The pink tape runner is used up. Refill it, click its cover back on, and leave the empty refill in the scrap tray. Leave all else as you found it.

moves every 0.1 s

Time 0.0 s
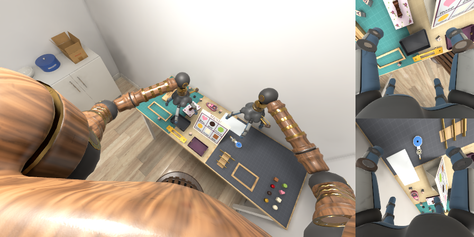C562 R608705350500600500405500532196t500390679i609500679m500609679r391500679e634638248 L503706377500600500595500468196t500610679i610500679m500390679r390500679e409640331

R499499499 L499499499
Li503500499r497500499
Li513500495r487500495
Li523500489r477500489
Li529500483r471500483
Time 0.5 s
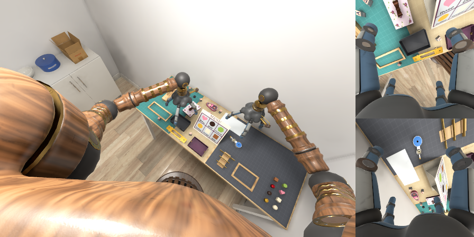C562 R608705350500600500405500532196t500390679i609500679m500609679r391500679e634638248 L503706377500600500595500468196t500610679i626500672m500390679r374500672e409640332

Li523500484r477500484
Li514500489r486500489
Li507500494r493500494
hold
Lt500499500m500501500
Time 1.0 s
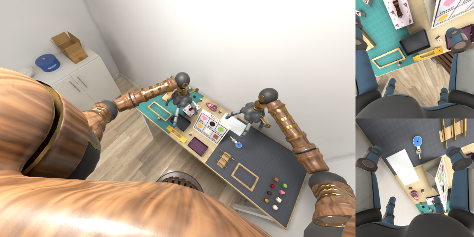C562 R608705350500600500405500532196t500390679i609500679m500609679r391500679e634638248 L503706377500600500595500468196t500610679i645500658m500390679r355500658e409640332

R497497502t500506500i494500500m500494500r506500500 L499493499t500494500m500506500
R494495507500499500500t500512500i489500500m500489500r511500500 L499484499t500489500m500512500
R491491514500498500500t500511500i489500500m500489500r511500500 L500473499t500489500m500512500
R488488519500498500500t500509500i489500500m500489500r511500500 L499463499t500491500m500511500e500488513
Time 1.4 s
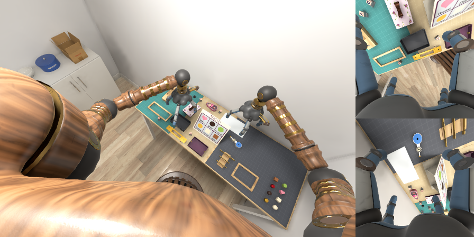C562 R606703353500600500405500531179t500401679i599500679m500599679r401500679e634637253 L503699377500600500595500468179t500599679i646500658m500401679r354500658e409639333

R486486523500497500500t500506500i489500500m500489500r511500500 L499457499t500494500m500511500e500485516
R484484525501496500500t500505500i489500500m500489500r511500500 L499455499t500495500m500511500e502484516
R483483525501496500500t500505500i489500500m500489500r511500500 L500456499t500495500m500511500e500477521
R484482525501495499500t500507500i489500500m500489500r511500500 L500457499t500493500m500511500e495464528
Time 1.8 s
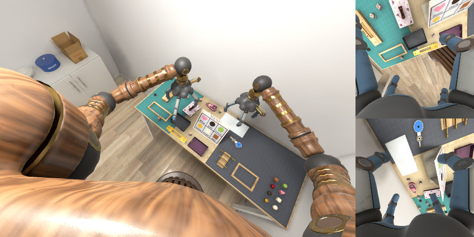C562 R600698363500600500404500526161t500408679i588500679m500588679r412500679e632632265 L503683377500600500595500468161t500592679i646500658m500413679r354500658e408632339

R484482525500494500500t500508500i489500500m500489500r511500500 L499464499t500492500m500511500e493461528
R484482525500493500500t500508500i489500500m500489500r511500500 L499473499t500492500m500511500e496470520
R484482525501493500500t500508500i489500500m500489500r511500500 L499484499t500492500m500512500e500485511
R484481524501492500500t500509500i489500500m500489500r511500500 L500493498t500492500m500512500
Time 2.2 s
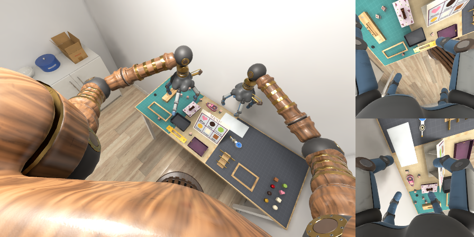C562 R593690376500600499401500516136t500418679i574500679m500573679r427500679e630625278 L503668377500600500595500468136t500582679i646500658m500427679r354500658e405619347

R485481524501492500500t500509500i495500500m500495500r505500500 L500498498t500492500m500512500
R485480525501493500500t500509500i495500500m500495500r505500500 Lt500492500m500512500
R484482524501493500500t500509500i496500500m500496500r504500500 Lt500492500m500512500
R484482524501493500500t500500499i498500500m500498500r502500500 Lt500490500m500512500
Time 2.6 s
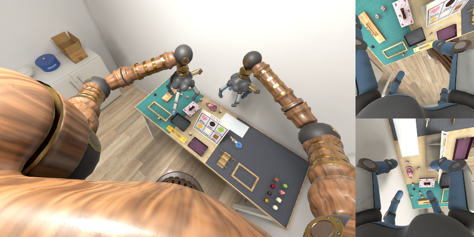C562 R586681387500600500400500504117t500429679i566500679m500566679r434500679e625617290 L503668377500600500595500468111t500572679i646500658m500441679r354500658e405619348

R485482525501494500500t500510499i482500497m500482497r518500497 Lt500489500m500513500
R485482525500494500500t500503500i499500500m500499500r501500500 Lt500488500m500506500
R484483525500495500500t500505500 Lt500488500m500506500
R484485526501496500500 Lt500487500
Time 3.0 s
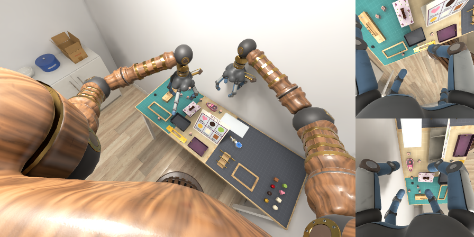C562 R579674399500600499400500495106t500435679i561500679m500561679r439500679e618609302 L503668377500600500595500468087t500558679i646500658m500452679r354500658e405619347

R485491524501497500500t500501500 Lm500501500
R486498521501497500500e478485522 Lt500490497i497500502m500515495r503500502
R491505514 Lt500497500i501500500m500501500r499500500
R497509505 Lt500493498i500500501m500508497r500500501
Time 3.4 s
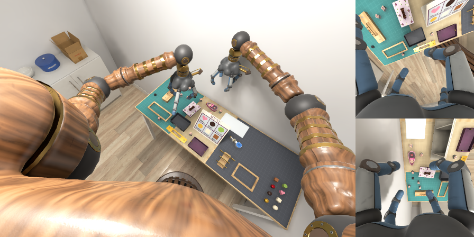C562 R574672408500600499400500491109t500436679i564500679m500564679r436500679e610603310 L503668377500600500595500468068t500546678i644500659m500460677r356500659e406619347

R500509499 Lt500500501i502500498m500493502r498500498
hold
hold
hold
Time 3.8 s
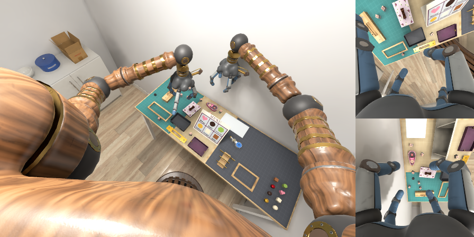C562 R573676409500600500400500491109t500436679i564500679m500564679r436500679e609605310 L503668377500600500595500468070t500545678i642500661m500456678r358500661e405619347

Li503500497r497500497
Li503500497r497500497
Li503500497r497500497
R501498497 L501499497i503500497r497500497
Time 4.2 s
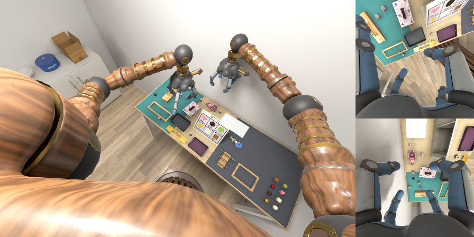C562 R574676409500600500400500491109t500436679i564500679m500564679r436500679e609605310 L503668377500600500595500468072t500546679i639500664m500455679r361500664e406619347

Li503500498r497500498
hold
Li505500496r495500496
Li506500495r494500495
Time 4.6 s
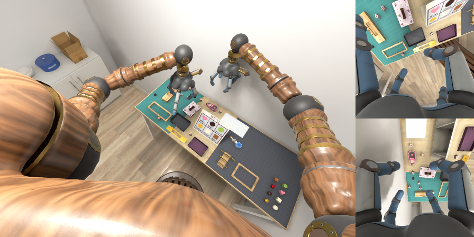C562 R574675409500600500400500491109t500436679i564500679m500564679r436500679e610605310 L503668376500600500595500468072t500546679i641500662m500455679r358500662e406619347

R500500498
R500502498 L500501499
R501506498e496505503 L500506498e502505501
R501510498e496510503 L500511498e502511502
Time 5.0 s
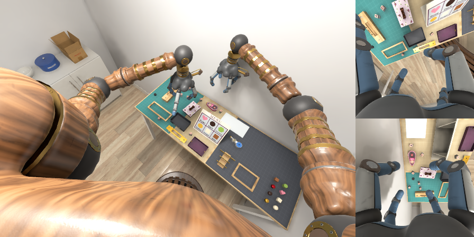C562 R574676409500600500400500491109t500436679i564500679m500564679r436500679e610604310 L503668376500600500595500468072t500546679i644500659m500455679r356500659e406619347

R500515498e496515504 L500515498e502516502
R500518499e496518503 L501518499e502519502
R500522499e495521503 L501522499e503522501
R501525498e495522503 L500525499e502523500
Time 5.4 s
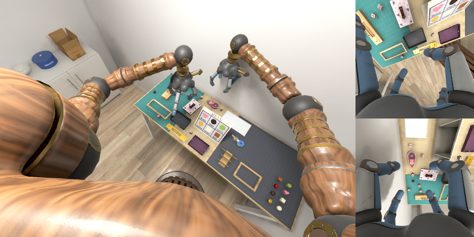C562 R574676409500600500400500491109t500436679i564500679m500564679r436500679e609604310 L503669376500600500595500468072t500546679i644500659m500455679r356500659e406618347

R501524498e495521503 L500524498e502522500
R500521498e496520503 L500521498e502520501
R500520498e496520503 L501520498e502521501
R500521498e496520503 L501520498e503521501
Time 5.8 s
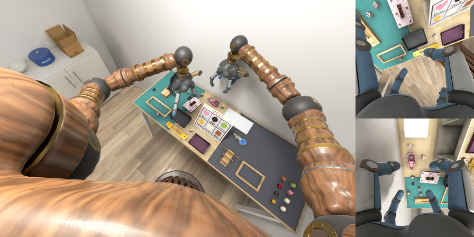C562 R574677409500600500400500491109t500436679i564500679m500564679r436500679e609606310 L503670376500600500595500468072t500546679i644500659m500455679r356500659e405620347

R500519498e496519503 L500519499e503520502
R500519499e496519503 L500519499e502520502
R501520499e496520503 L500521499e502521501
R500519498e496520503 L501520498e502520501
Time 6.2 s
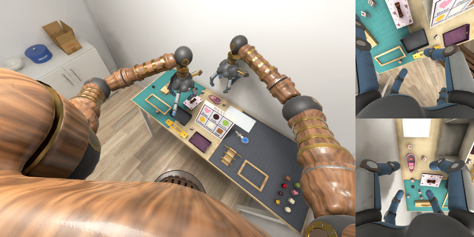C562 R574677409500600500400500491109t500436679i564500679m500564679r436500679e609604310 L503670376500600500595500468072t500546679i644500659m500455679r356500659e405619347

R500519498e496519503 L501519498e502520501
R500519498e496519503 L500519499e502519502
R501520498e496520503 L500520499e502520501
R501519499e496519503 L500519499e502520501
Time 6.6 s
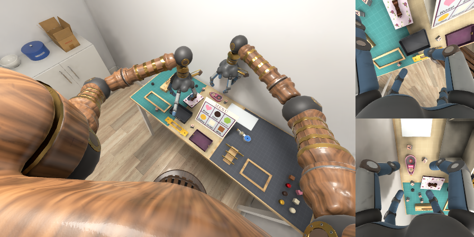C562 R574677409500600500400500491109t500436679i564500679m500564679r436500679e609604310 L503670376500600500595500468072t500546679i644500659m500455679r356500659e406619347

R500519499e496519503 L501519498e502520501
R500519498e496519503 L500519498e502520502
R500520498e496520503 L500520499e502520502
R500520498e496520503 L500520499e502521501
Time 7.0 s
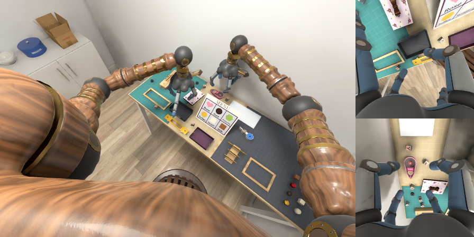C562 R574677409500600500400500491109t500436679i564500679m500564679r436500679e609604310 L503669377500600500595500468072t500546679i644500659m500455679r356500659e405619347

R500519499e496519503 L501519498e502520501
R501519499e496519503 L501519498e502519501
R501518498e497518503 L500519499e502519502
R500520498e497520502 L500520499e502521501
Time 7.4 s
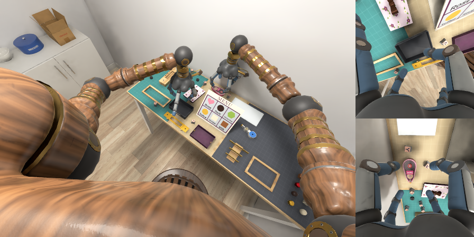C562 R574677409500600500400500491109t500436679i564500679m500564679r436500679e609604310 L503669377500600500595500468072t500546679i644500659m500455679r356500659e406619347

R500520499e496520503 L500520499e502521501
R500518499e496519503 L500518499e502519502
R500513498e498517503 L500514499e502517503
R500509498e498512503 L501509498e502512503
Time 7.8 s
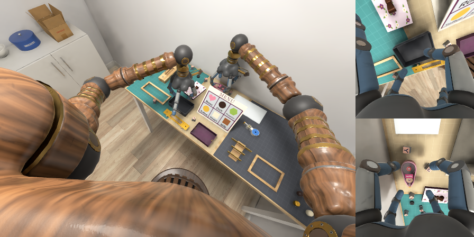C562 R574675409500600500400500491109t500436679i564500679m500564679r436500679e610604310 L503668377500600500595500468072t500546679i644500659m500455679r356500659e406618347

R501504498 L501504498e502505502
hold
hold
hold
R500500499
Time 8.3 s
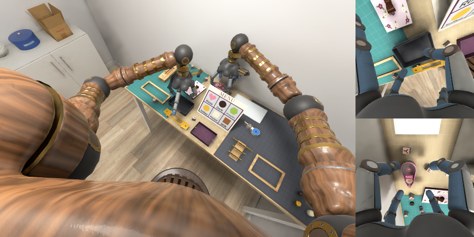C562 R574675409500600500400500491109t500436679i564500679m500564679r436500679e610605310 L503668377500600500595500468072t500546679i644500659m500455679r356500659e406619348

hold
R501505501t500502500i496500499m500496499r504500499
R503515503t500510498i486500497m500486497r514500497
R504522504t500503499i496500499m500496499r504500499
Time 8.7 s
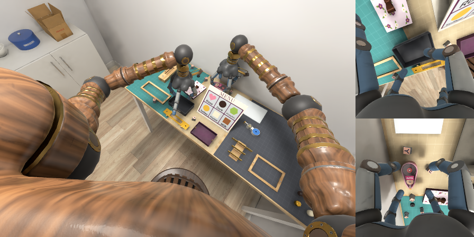C562 R574677410500600500400500491106t500437679i562500679m500562679r438500679e608605311 L503668377500600500595500468072t500546679i644500659m500455679r356500659e406619348

R503524504t500500501i502500501m500502501r498500501
R502522503t500496501
R501518500i504500501m500504501r496500501
R500511499
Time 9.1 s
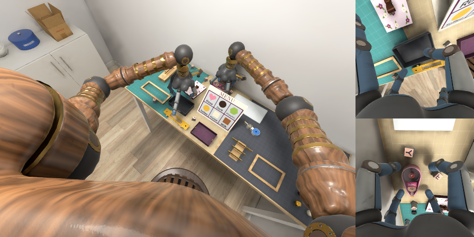C562 R575688411500600500400500491103t500439679i561500679m500561679r439500679e604608311 L503668376500600500595500468072t500546679i644500659m500455679r356500659e406619348

R500505498
hold
hold
hold
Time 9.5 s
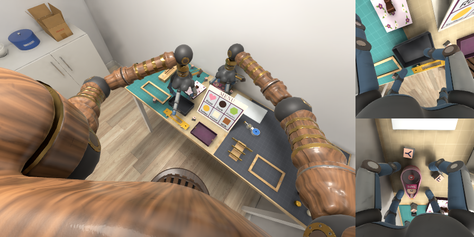C562 R575690412500600500400500491104t500438679i562500679m500562679r438500679e604609311 L503668377500600500595500468072t500546679i644500659m500455679r356500659e406619348

Rt500505500i495500500m500495500r505500500 L503495499503502498500
L506490498507503496500
Ri495500500m500495500r505500500 L507486498510505494500
Rt500505500i495500500m500495500r505500500 L508484497512506493500
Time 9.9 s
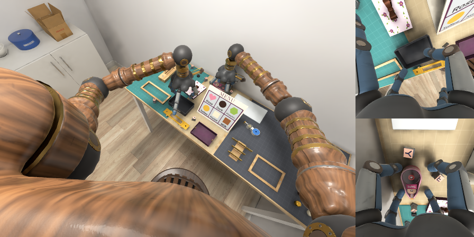C562 R575690411500600500400500491095t500443679i557500679m500557679r443500679e604609311 L506664377506599509593498463072t500546679i644500659m500455679r356500659e403619347

Rt500505500i494500500m500494500r506500500 L508484497513507492500
L507486498513507492500e485501492
Rt500505500i494500500m500494500r506500500 L506489498513507492500e484502490
Rt500505500i494500500m500494500r506500500 L506490498513507491500e482505486
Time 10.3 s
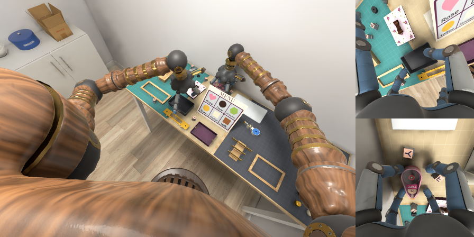C562 R575690412500600500400500491084t500448679i551500679m500551679r448500679e604609311 L509658377519594527588495453072t500546679i644500659m500455679r356500659e397620343

Ri494500500m500494500r506500500 L505491498513507491500e481507483
Rt500505500i494500500m500494500r506500500 L504491498513506492500e481509482
Rt500505500i494500500m500494500r506500500 L504492497513507492500e481509480
Ri494500500m500494500r506500500 L503493498514507491500e479509476
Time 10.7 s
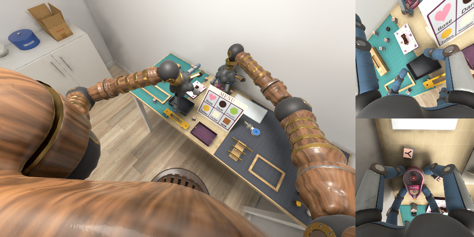C562 R575690412500600500400500491071t500454679i544500679m500544679r455500679e604609311 L512654377534584542582495443072t500546679i644500659m500454679r356500659e388623335

Rt500505500i494500500m500494500r506500500 L503494498514507491500e479509475
Rt500499500i494500500m500499500r501500500 L503494498513507492500e481509475
Rt500501500i498500499m500498499r503500499 L503494498513507492500e482509473
Rt500510496i486500494m500485494r516500494 L503494499513507491500e481509471
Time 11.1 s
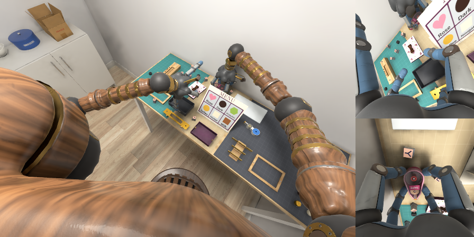C562 R575690412500600500400500491068t500455679i540500680m500542680r457500680e604609311 L513651377547571552576497435072t500546679i644500659m500454679r355500659e379627324

Rt500519492i474500487m500472487r529500487 L503495499513507491500e482508471
R501497499t500525489i465500482m500464482r537500482 L503495498513507491500e485507471
R501487499m499466483r535501482 L503495498513507491500e487507471
R499476497500499501500r534501483 L503495498513507492500e488507473
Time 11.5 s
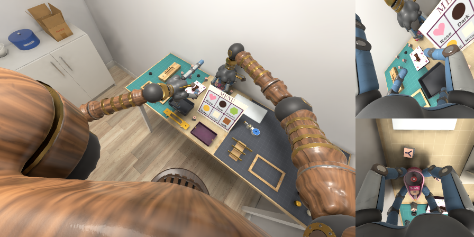C562 R575689412500600500400500491061t500458678i538501678m501539678r460499678e605608311 L515649378561553559569501427072t500546679i644500659m500454679r355500659e372630310

R492465493501496502500i467498484 L503495499514507492500e490506474
R486459489503492504500m498467484r534502483 L503495499513507491500e492506475
R484456486504488505500 L503495499513507491500e495508476
R485455484504486506500 L504495499513507492500e498510478
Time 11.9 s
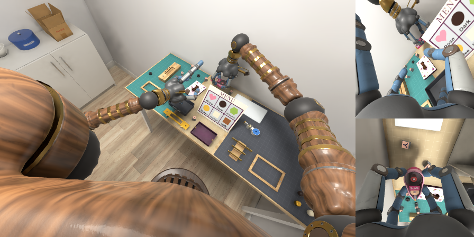C562 R570671408495600504402496480061t500458678i538501678m501539678r460499678e613606308 L517645378574529560560510421072t500546679i644500659m500454679r355500659e368634298

R488453485504484507500 L504495499513507492500e502511480
R491453485505481508500 L504494499514507491500e504512482
R494452486506478510500 L505494499514507491500e508514484
R497451487507475512500 L506494500513507492500
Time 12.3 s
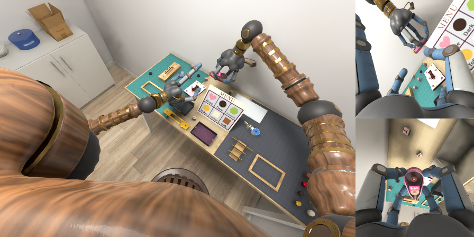C562 R565651402482598510413489453061t500458678i538501678m501539678r460499678e622603303 L519642378583507556554519418072t500546679i644500659m500454679r355500659e369639289

R497453487508472513500e517492490 L507493500513507492500
R495457486509470513500e514494491 L508492501513507492500
R491465485509469514500i467497484m497467484r534503483e508500493 L509491502513507492500
R484475484509469514500e501507495 L512491502512506492500
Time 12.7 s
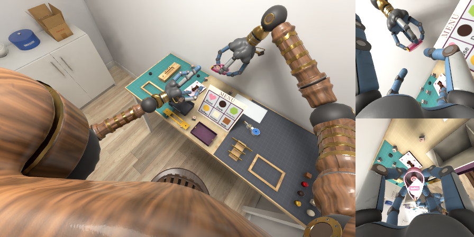C562 R561632397460591510444484418061t500458678i538501678m501539678r460499678e628601299 L522639379588487546548529417072t500546679i644500659m500454679r355500659e375646286

R473489481508473512500e495513497 L514493504508504494500
R465499479507478510500e491517498 L515495505
R468500482505484507500e491514500 L510497503501500499500
R477497487503491505500e493508502
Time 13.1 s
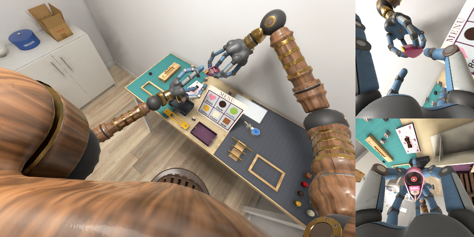C562 R548630389445584503478489403061t500458678i538501678m501539678r460499678e626607297 L528636381589479541546533418072t500546679i644500659m500454679r355500659e382650288

R489497493501496503500
R497498497
hold
Ri467496484m496467484
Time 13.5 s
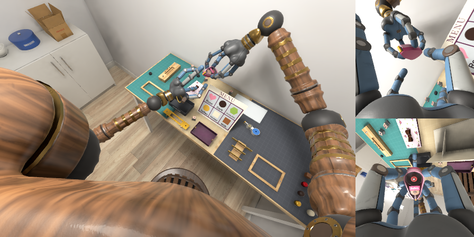C562 R545629387443582501482489402061t500458678i538501678m501539678r460499678e625608298 L528636381588478542547533418072t500546679i644500659m500454679r355500659e382651288

hold
L500499499
L505497501
L514495505501499500500
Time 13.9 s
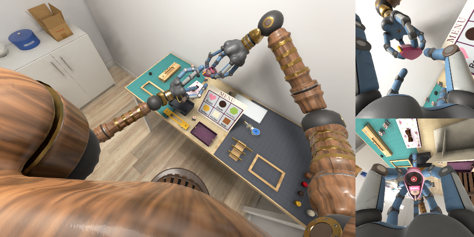C562 R545629387443582501481489402061t500458678i538500678m501539678r460499678e625608298 L529636381588478542547533418072t500546679i644500659m500454679r355500659e383651289

L521495508501498499500
L522494509
L520494508
L518494507
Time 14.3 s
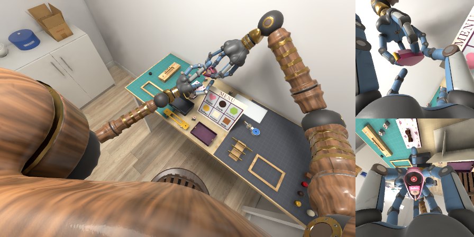C562 R545629387443582501481489402061t500458678i538500678m501539678r460499678e625608297 L537634385588477543548533419072t500546679i644500659m500454679r355500659e391654295

L512496505
L505498501
Ri468495484m495468484r534504482
hold
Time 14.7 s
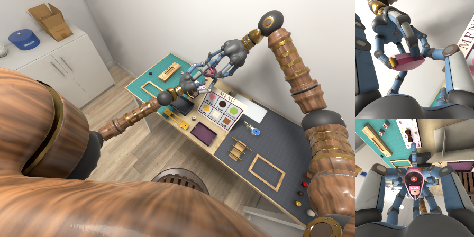C562 R545629387443582501481489402061t500458678i538500678m501539678r460499678e625608297 L541633387587477543548533419072t500546679i644500659m500454679r355500659e394654297

hold
hold
Lt500496500m500505500
hold
Lt500495500m500505500
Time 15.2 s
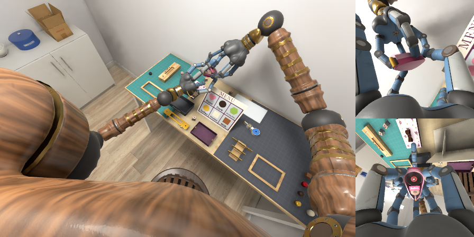C562 R545629387443582501481489402061t500458678i538500678m501539678r460499678e625608297 L541633387587477543548533419066t500543679i644500659m500457679r355500659e394654297

L500499499t500496500m500505500
Lt500496500m500505500
Lt500496500m500505500
Lt500496500m500505500
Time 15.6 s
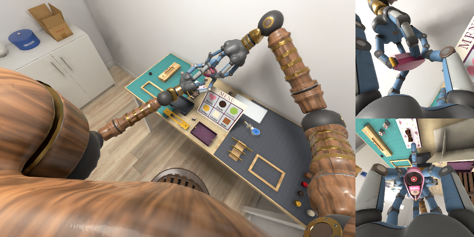C562 R545629387443582501481489402061t500458678i538500678m501539678r460499678e625608297 L541633387587477543548533419057t500538679i644500659m500462679r355500659e394654297

Rm494468484 Lt500496500m500505500
Lt500496500m500502500
Lt500494498i501500499m500510496r499500499
Lt500481490i498500502m500529484r502500502
Lt500469481i494500505m500545470r506500505
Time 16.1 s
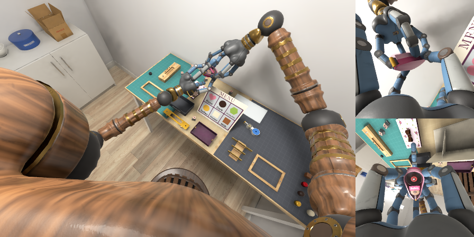C562 R545629387443582501481489402061t500458678i538500678m501539678r460499678e625608297 L541633387587477543548533419048t500534678i643500660m500466678r357500660e394654297

Lt500466479i491500507m500548466r509500507
Li491500507r509500507
R501497498 Li493500505m500548467r507500505
R503495498 Lr503500502
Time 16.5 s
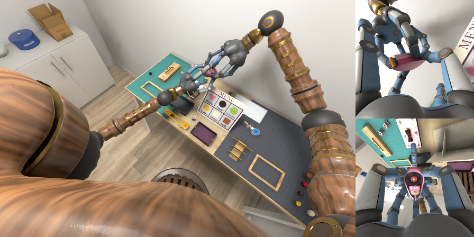C562 R545629387443582501481489402061t500458678i538500678m501539678r460499678e625608297 L541633387587477543548533419047t500533677i631500670m500467678r369500670e394654297

R505493499 Li499500501
R506492499
R506491499t501524489m493468484
R504492498
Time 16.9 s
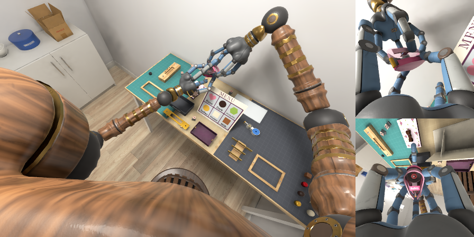C562 R547626387443582502481489402061t500458678i538500678m501539678r460499678e626607297 L541633387587477543548533419047t500533677i629500671m500467678r373500672e394654297

R505492498
R506490498
R505491499
R503495499 Lr498500499
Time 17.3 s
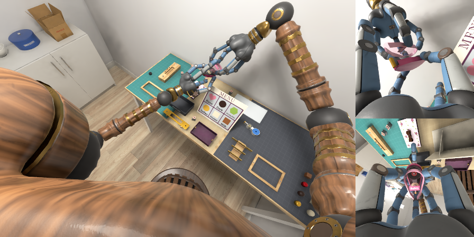C562 R549623387443582502481489402061t500458678i538500678m501539678r460499678e627605298 L541633387587477543548533419047t500533677i629500671m500467678r373500672e394654297

hold
hold
hold
R511498502500501499500
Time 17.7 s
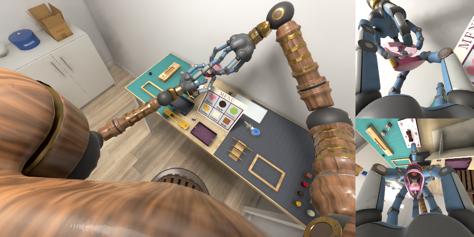C562 R550623387443582501481489402061t500458678i538500678m501539678r460499678e627605298 L541633387587477543548533419047t500533677i629500671m500467678r371500671e394654297

R525498504499502499500t501524489m492468484r535505482
R537505495499503499500e514499487
R543514483498505498500e520508475
R545518476498507497500e521513469
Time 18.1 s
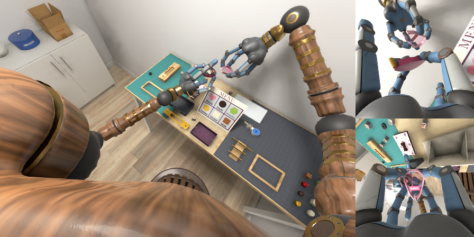C562 R564625385445584503476487404061t500458678i538500678m501539678r460500678e633606291 L541633387587477543548533419047t500533677i629500671m500467678r371500671e394654297

R544518474498508497500e519514468
R543519474496510496500e517514467
R542520475495513495500e515512469
R540519477495514494500e514509470
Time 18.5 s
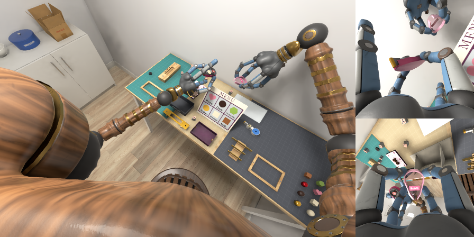C562 R583634375451587507460485410061t500458678i538500678m501539678r460500678e641613276 L541633387587477543548533419047t500533677i629500671m500467678r371500671e393654297

R537517478495515493500
R533515480494516493500e512501476
R529514482494516493500e517490478
R527513484494516493500e516489480
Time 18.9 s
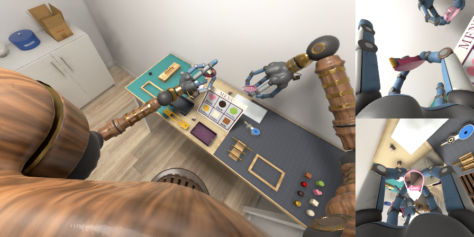C562 R600643365463592511435483426061t500458678i538500678m501539678r460500678e647613263 L541633387587477543548533419047t500533677i629500671m500467678r371500671e393654297

R525513485494517493500e509497484
R524512485495517493500e505501486
R523512485495516494500e504502487
R522513484494516494500e504501488
